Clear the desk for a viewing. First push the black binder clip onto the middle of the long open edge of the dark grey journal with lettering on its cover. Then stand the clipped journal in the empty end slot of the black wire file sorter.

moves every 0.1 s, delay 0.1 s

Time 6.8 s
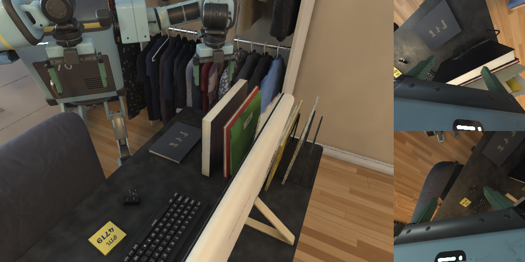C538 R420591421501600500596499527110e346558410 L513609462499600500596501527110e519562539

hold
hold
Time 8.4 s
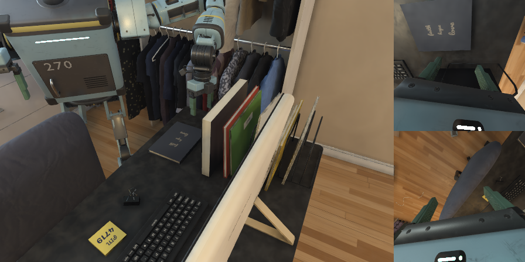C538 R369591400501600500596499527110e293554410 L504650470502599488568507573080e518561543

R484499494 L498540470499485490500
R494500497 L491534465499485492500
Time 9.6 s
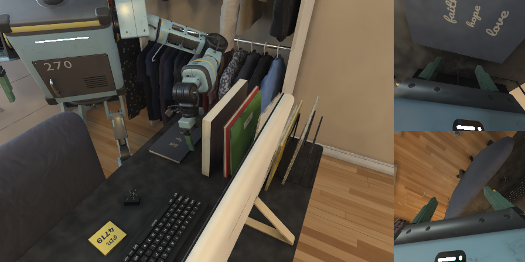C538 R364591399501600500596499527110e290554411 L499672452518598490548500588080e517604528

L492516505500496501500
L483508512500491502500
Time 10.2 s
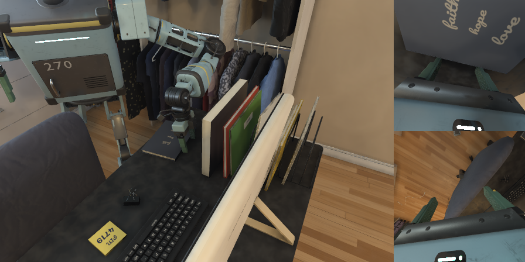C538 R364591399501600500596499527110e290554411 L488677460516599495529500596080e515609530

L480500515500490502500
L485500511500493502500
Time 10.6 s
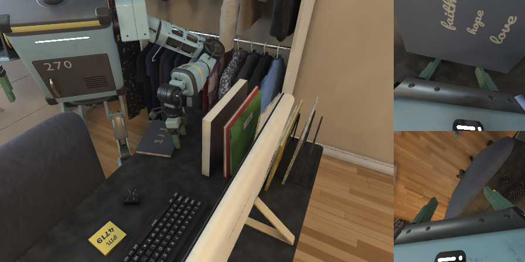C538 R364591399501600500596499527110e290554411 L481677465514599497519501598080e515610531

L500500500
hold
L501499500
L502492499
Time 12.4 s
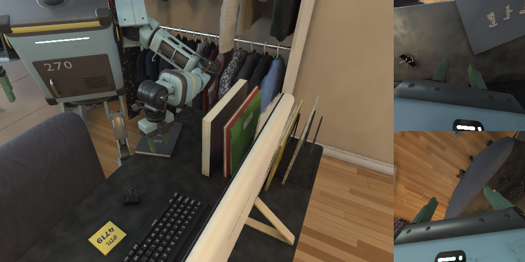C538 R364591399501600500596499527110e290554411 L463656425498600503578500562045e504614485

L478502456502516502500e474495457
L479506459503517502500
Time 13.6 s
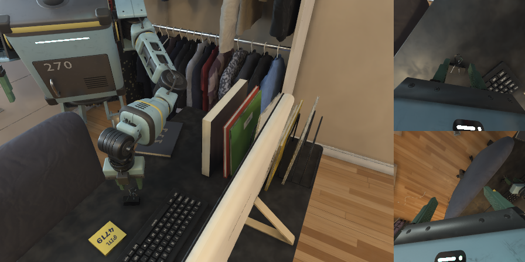C538 R364591399501600500596499527110e290555411 L447666393499599517600500503045e477610455

hold
L500500500
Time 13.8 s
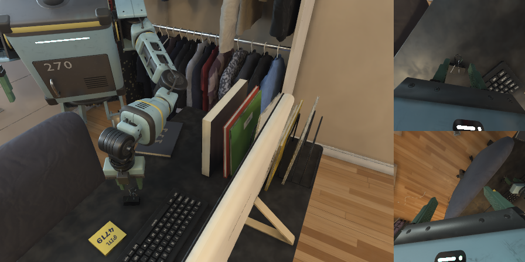C538 R364591399501600500596499527110e290555411 L447666393499599517600500504045e477610455

hold
hold
L499506500500500500497
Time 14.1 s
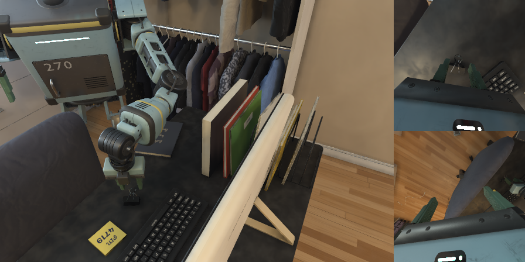C538 R364591399501600500596499527110e290555411 L447666393499599517600500504045e477610455

L499512501500500500495
L499516502500501500500
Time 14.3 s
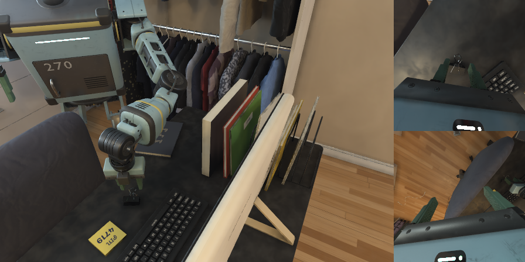C538 R364591399501600500596499527110e290555411 L446668393499599517600500504040e476611455

L499517501
L498516501
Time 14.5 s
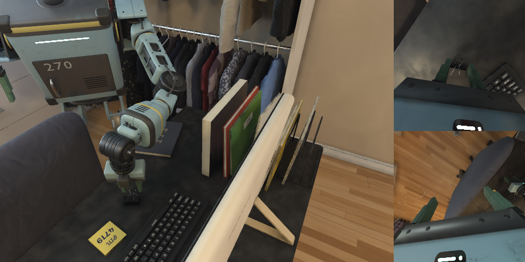C538 R364591399501600500596499527110e290555411 L446671394500599517600500503040e476613456

L499513502
L500510502
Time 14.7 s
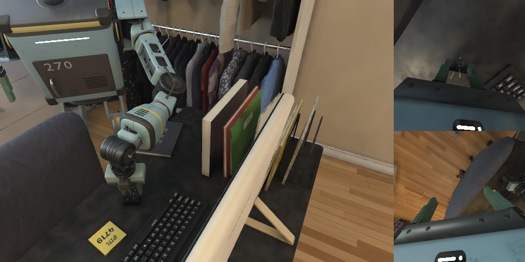C538 R364591399501600500596499527110e290555411 L446674394500599517600500503040e475614456

L500507502
L500504501
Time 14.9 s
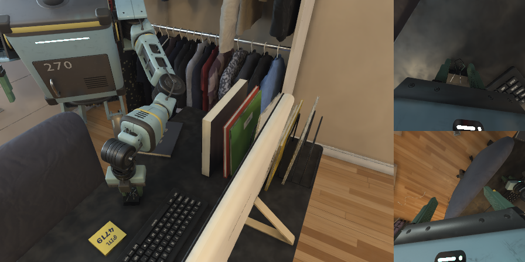C538 R364591399501600500596499527110e290555411 L446676394499599517600500503040e475615456

L500501500
hold
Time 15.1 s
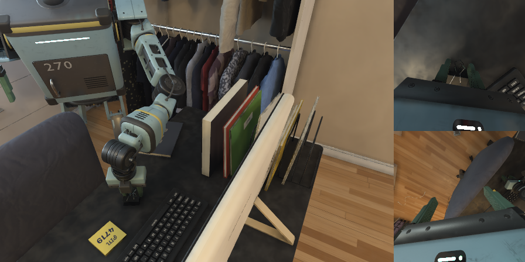C538 R364591399501600500596499527110e290555411 L446677395500599517600500503040e475615457

L500499500500500500495
L500500500
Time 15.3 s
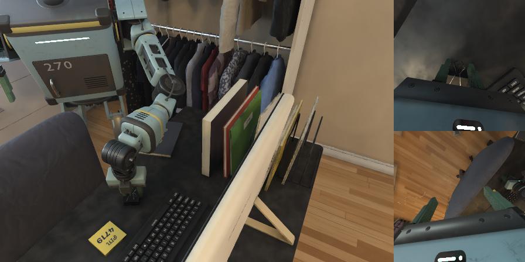C538 R364591399501600500596499527110e290555411 L446677395500599517600500503039e475615457

L500500500500500500495
L500500500500500500495
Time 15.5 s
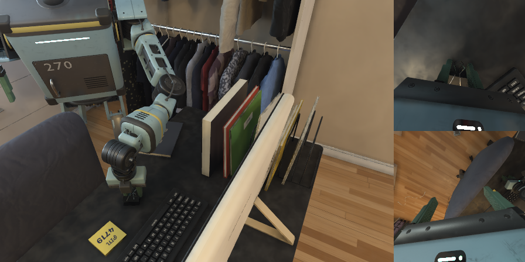C538 R364591399501600500596499527110e290555411 L446677395500599517600500503030e475615457

hold
L500500500500500500495
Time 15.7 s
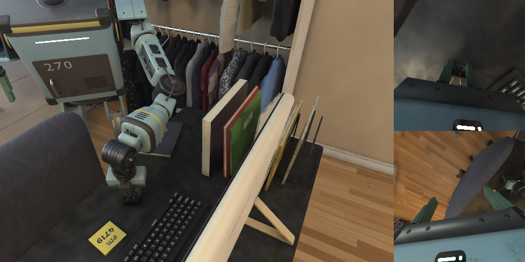C538 R364591399501600500596499527110e290555411 L446677395500599517600500503025e475615457

hold
L500500500500500500495
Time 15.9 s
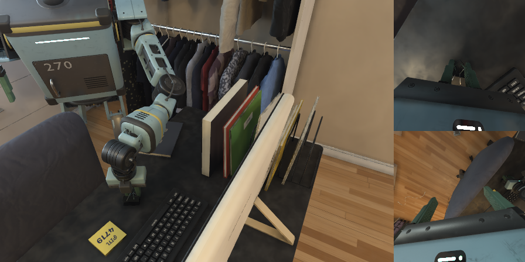C538 R364591399501600500596499527110e290555411 L446677395500599517600500503025e475615457

hold
L500500500500500500495
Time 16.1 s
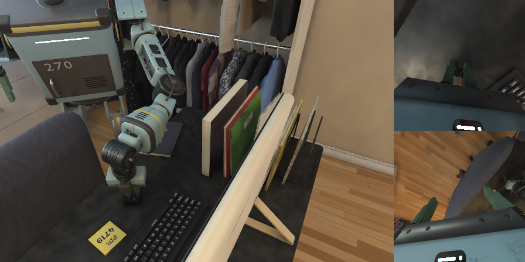C538 R364591399501600500596499527110e290555411 L446677395500599517600500503020e475615457

hold
L500500500500500500495
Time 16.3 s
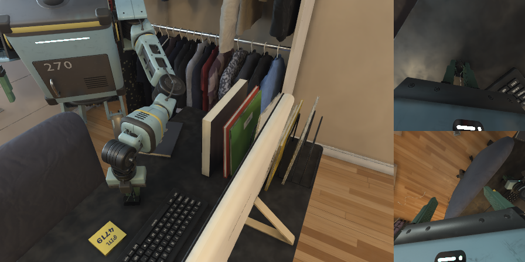C538 R364591399501600500596499527110e290555411 L446677395500599517600500503019e475615457

hold
L500500500500500500504
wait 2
L500490502501496500490
L501479504502490500500
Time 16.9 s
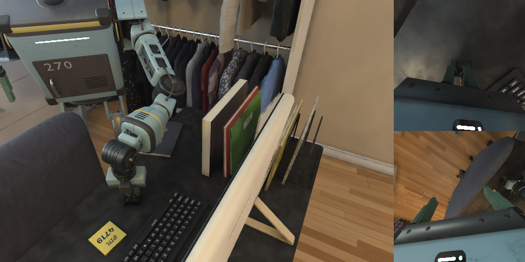C538 R364591399501600500596499527110e290555411 L446675395499598518600500505019e475615457

L503471509503486500500e514491503
L504469516504484501500e518492507
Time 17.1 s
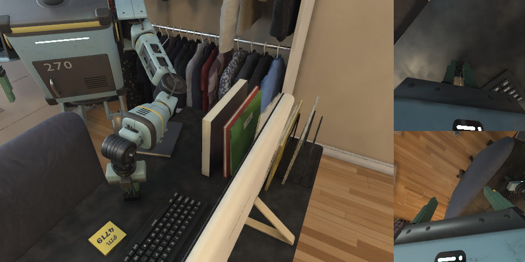C538 R364591399501600500596499527110e290555411 L447667398497598520598500519018e478613457

L504471524504483501500e523495513
L503475529504482502500e528492516
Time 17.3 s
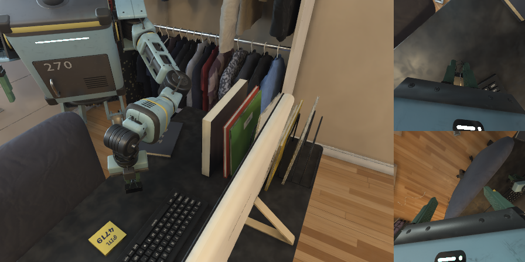C538 R364591399501600500596499527110e290554411 L447662402494598521596500529018e483611460

L502482536505482502500e533489520
L500485541505482502500e532493525
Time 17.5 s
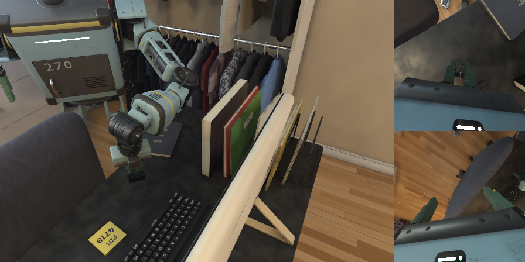C538 R364591399501600500596499527110e290555411 L448658409489597523591500541018e490609464

L497489546504482502500e529502531
L495492549504482503500e526506535
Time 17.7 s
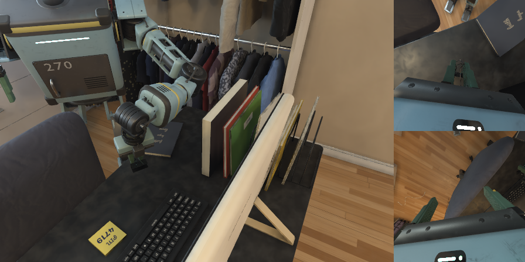C538 R364591399501600500596499527110e290555411 L447655419485596524584500554018e497609471

L492497552504482503500e524507537
L489500552503483503500
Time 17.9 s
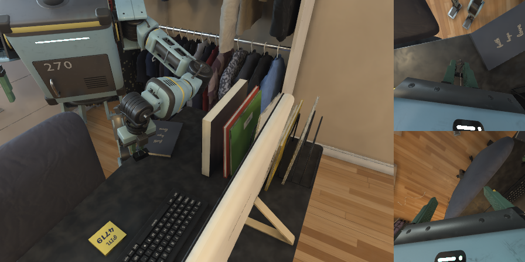C538 R364591399501600500596499527110e290555411 L445655433479595524574500567018e502610479

L486503552503484503500
L484506551503484503500
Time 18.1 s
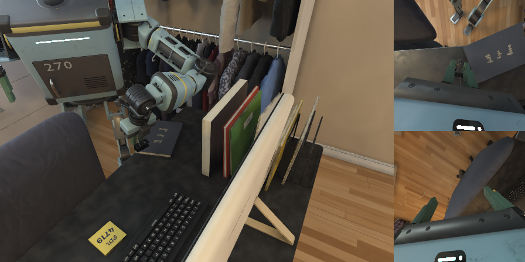C538 R364591399501600500596499527110e290555411 L442655445474594523566500576018e506612488

L483510550503483504500
L482512548503483504500
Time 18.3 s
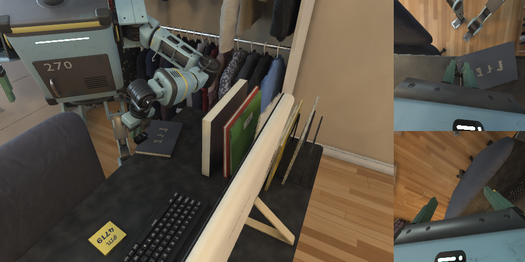C538 R364591399501600500596499527110e290555411 L438657456468592521555500584018e510613497

L481516544502483504500
L481520540502482504500
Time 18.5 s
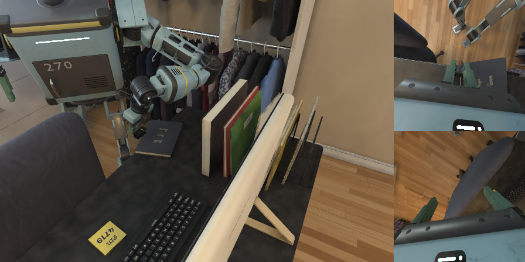C538 R364591399501600500596499527110e290555411 L435660463464592519546500589018e511614505

L484525533502482504500
L487528524501483504500
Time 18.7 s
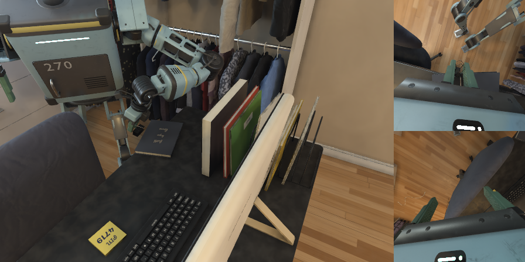C538 R364591399501600500596499527110e290555411 L430667472458590514531500595018e512615513

L492525515500486503500
L495519508500490502500
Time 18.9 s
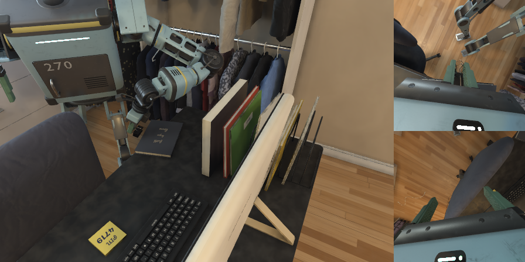C538 R364591399501600500596499527110e290555411 L429671474455589510523500597018e512616518

L498511503
hold
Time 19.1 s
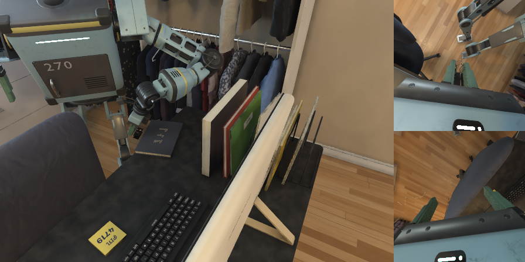C538 R364591399501600500596499527110e290555411 L428674475454588508519500598018e512616520

L500500499500500500500
hold
hold
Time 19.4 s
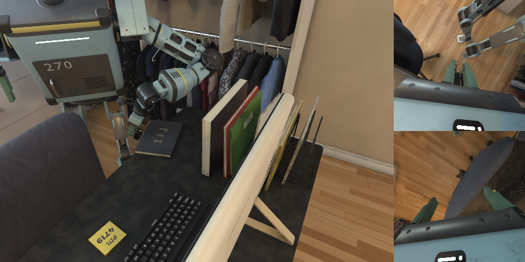C538 R364591399501600500596499527110e290555411 L428674475454588508519500598018e512616520

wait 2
L503500500
L506500500500500501500
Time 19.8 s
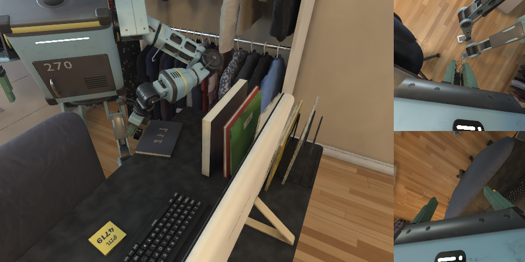C538 R364591399501600500596499527110e290555411 L429674475454588508519500598018e512616520

L507501500
L507502500500500499500
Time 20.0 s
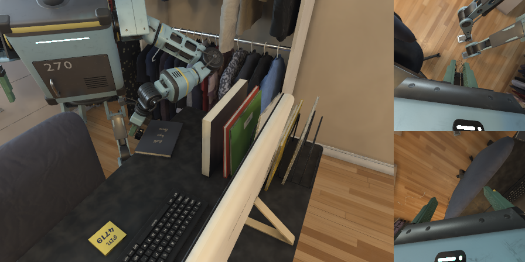C538 R364591399501600500596499527110e290555411 L430674475453588508518500598018e513615521

L505504499499500494500
L503506499498500490500
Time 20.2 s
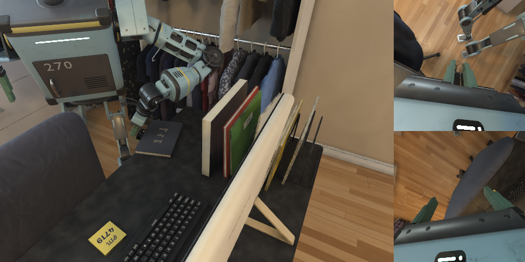C538 R364591399501600500596499527110e290555411 L432675475459591508519500598018e513615521

L502507500498500487500
L503507500497500485500
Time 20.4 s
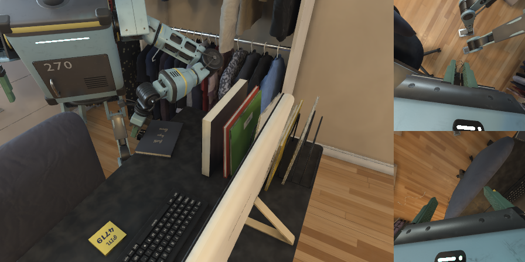C538 R364591399501600500596499527110e290555411 L432677475468595506519500598018e511618519

L504506499497500486500
L505504499498500489500
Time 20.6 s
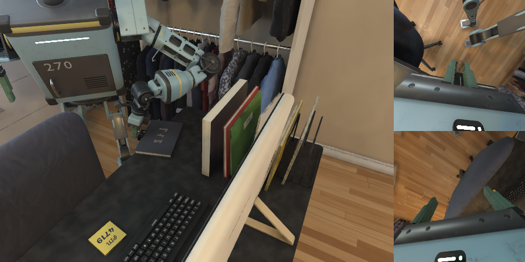C538 R364591399501600500596499527110e290555411 L433678474476597504519501598018e509621516

L507502499499500494500
L508500498
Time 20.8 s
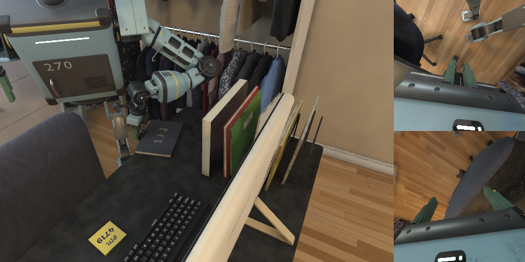C538 R364591399501600500596499527110e290555411 L435678474481598503519500598018e509622516

L508500498
L506500499
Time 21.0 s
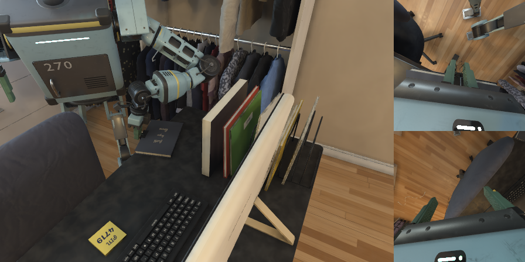C538 R364591399501600500596499527110e290555411 L436678474481598503519500598018e510620516

L503500500
hold
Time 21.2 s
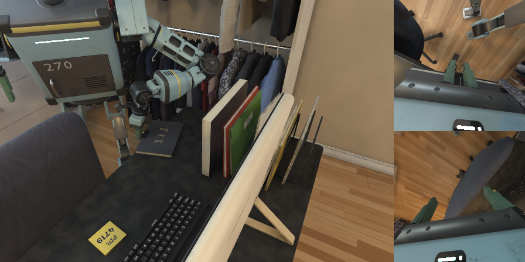C538 R364591399501600500596499527110e290555411 L437678474481598503519500598018e510620517

hold
L504498499500500500509
L507495498500500501500
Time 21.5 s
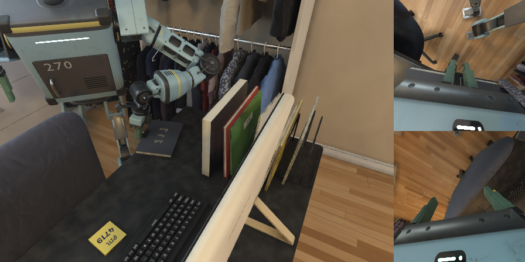C538 R364591399501600500596499527110e290555411 L437678474481598503519500598019e510620517

L510490494500501502500
L513486489500502501509
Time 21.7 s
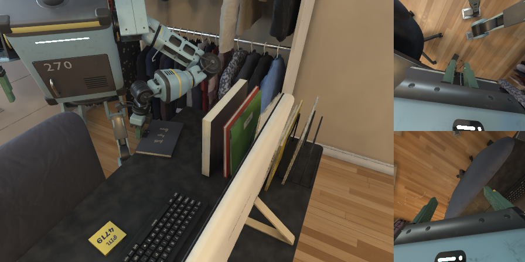C538 R364591399501600500596499527110e290555411 L438676473479598504520500598020e511617518

L512482481501504502500
L509479476501507503500
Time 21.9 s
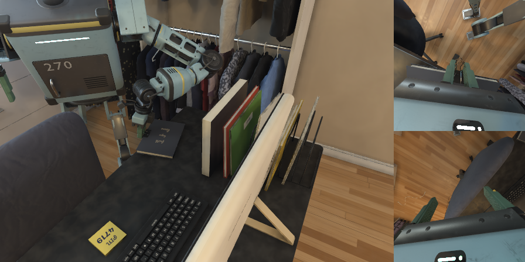C538 R365591399501600500596499527110e290555411 L441674471479598505521500598020e513615516

L507476473501508503500
L506476474500508502500
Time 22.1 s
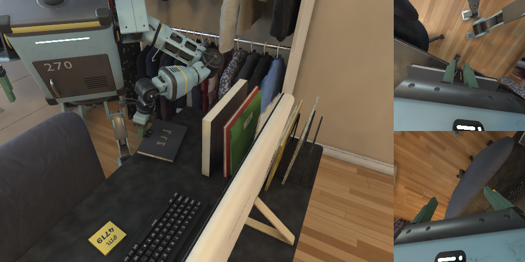C538 R364591399501600500596499527110e290555411 L443669465477597506527500596020e513614512

L507477474500508501500
L508477474500508500500
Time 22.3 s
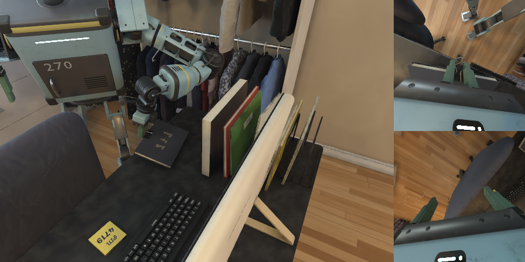C538 R364591399501600500596499527110e290555411 L444664459476597508532500595020e513613508

L510477474500507499500
L512478475499506498500
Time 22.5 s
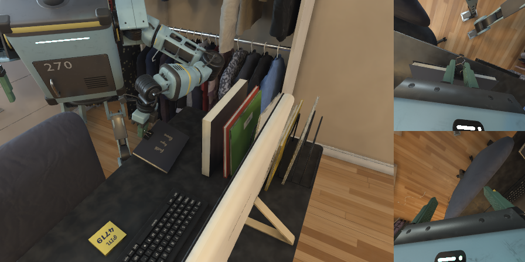C538 R364591399501600500596499527110e290555411 L446659454476597509538500593020e512612503

L514478475498505497500
L516479475498505495500
